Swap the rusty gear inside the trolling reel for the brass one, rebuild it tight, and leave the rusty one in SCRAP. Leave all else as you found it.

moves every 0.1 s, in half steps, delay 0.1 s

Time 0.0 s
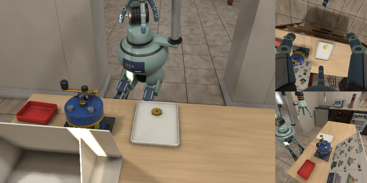C535 R502586495501600500593499462142t500418647i571541647m429541647e493526581

hold
B504500502
B516500509
B530500517
B543501524
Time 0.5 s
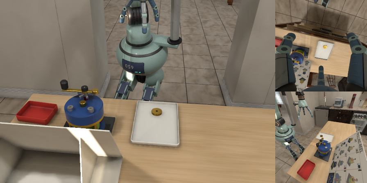C535 R503585492501600500593499464142t500418647i571541647m429541647e492526579

B553502529
B558502532
B557502532
B553501530
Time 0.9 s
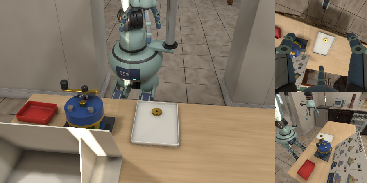C535 R505586470501600500596499472142t500418647i571541647m429541647e487526558

B545501525
B531501518
B516501510
hold
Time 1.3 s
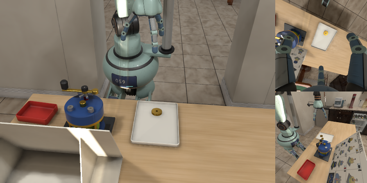C535 R508586454501600501598499479142t500418647i571541647m429541647e483526539

hold
hold
hold
hold
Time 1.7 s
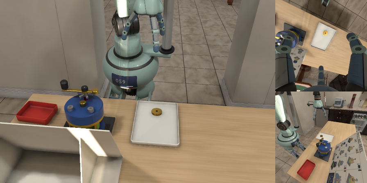C535 R508586455501600500598499479142t500418647i571541647m429541647e483526538

hold
hold
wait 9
R493500497500526500500t500512500i490494500m510494500
R486500493500554500500
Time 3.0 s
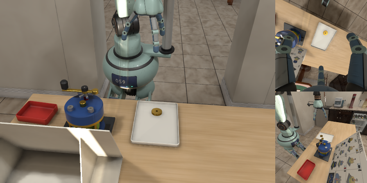C535 R508586455501600500598499479142t500418647i571541647m429541647e483526538

R479500488500578500500t500511499i491495499m509495499
R472500486500596500500t500507499i491495499m509495499
R463500482500602500500t500506500i490495500m510495500
R456502477500606500500t500505500i490494500m510494500
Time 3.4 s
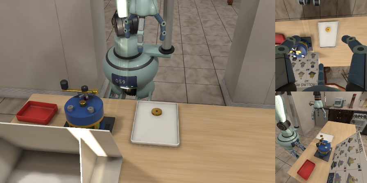C535 R505586453501600500578499438122t500431647i560534647m440534647e483526537

R451502476500608502500t500506500i489494500m511494500
R451502474500606502500t500507500i490494500m510494500
R449502475498608500500t500508500i490494500m510494500
R447504473498608500500t500508500i490494500m510494500
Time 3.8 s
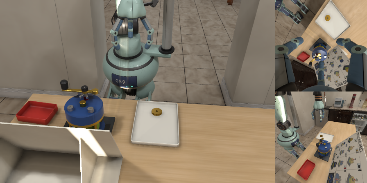C535 R494586447501600501500501400095t500440646i546527647m454527647e482528533

R449506475500606500500t500509500i490494500m510494500
R449506475500608502500t500509500i490494500m510494500
R449508475500608502500t500510500i490494500m510494500
R449508475498606502500t500512500i489494500m511494500
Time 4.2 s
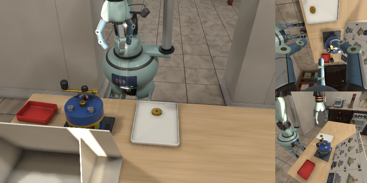C535 R482587442501600501427501432070t500451647i534520647m466520647e480530528

R449510475498604502500t500512500i489494500m511494500
R449512475498606500500t500512500i494496500m506497500
R451516474498606500500t500512500i495497500m505497500
R453518476498604502500t500512500i497498500m503498500
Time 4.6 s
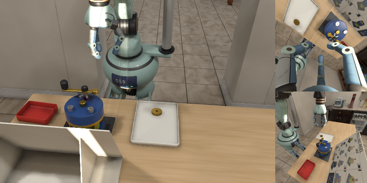C535 R472589437500600501400500496045t500463647i524514647m476514647e477533522

R458522479498604502500t500504498i492495497m508495497
R465526481498600500500t500518492i475485486m525485486
R475526487498598500500t500506498i493496497m507496497
R484526491500596500500t500517493i483491489m517490489
